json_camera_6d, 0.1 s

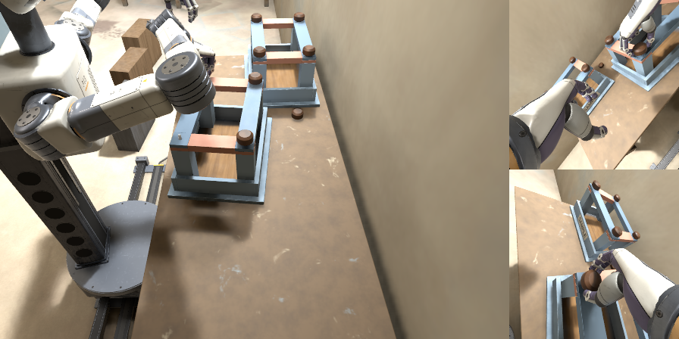R -176 -311 1117, 1 69 72, 65 -55 52, 39, tips 15 20 124, 24 73 125, 6 73 125, -10 42 56, -22 41 51. L -261 -547 1214, 1 68 73, -94 -24 24, 63, tips 15 -8 124, 24 -86 126, 6 -86 126, -10 -40 66, -21 -39 60. Camera 821, -1 -68 -73
{"right": {"position": [-0.176, -0.311, 1.117], "rotation": [-0.760, -0.460, 0.458, 0.650, -0.554, 0.521], "gripper": 0.039, "thumb": [0.015, 0.020, 0.124], "index": [0.024, 0.073, 0.125], "middle": [0.006, 0.073, 0.125], "ring": [-0.010, 0.042, 0.056], "little": [-0.022, 0.041, 0.051]}, "left": {"position": [-0.261, -0.547, 1.214], "rotation": [-0.340, 0.690, -0.639, -0.940, -0.239, 0.242], "gripper": 0.063, "thumb": [0.015, -0.008, 0.124], "index": [0.024, -0.086, 0.126], "middle": [0.006, -0.086, 0.126], "ring": [-0.010, -0.040, 0.066], "little": [-0.021, -0.039, 0.060]}}

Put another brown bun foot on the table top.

{"right": {"position": [-0.175, -0.310, 1.118], "rotation": [-0.450, -0.638, 0.624, 0.893, -0.327, 0.309], "gripper": 0.024, "thumb": [0.015, 0.035, 0.121], "index": [0.023, 0.065, 0.124], "middle": [0.007, 0.066, 0.123], "ring": [-0.010, 0.042, 0.057], "little": [-0.021, 0.041, 0.051]}, "left": {"position": [-0.260, -0.548, 1.215], "rotation": [-0.340, 0.689, -0.640, -0.940, -0.239, 0.242], "gripper": 0.063, "thumb": [0.015, -0.008, 0.124], "index": [0.024, -0.085, 0.126], "middle": [0.006, -0.085, 0.126], "ring": [-0.010, -0.040, 0.066], "little": [-0.022, -0.039, 0.060]}}
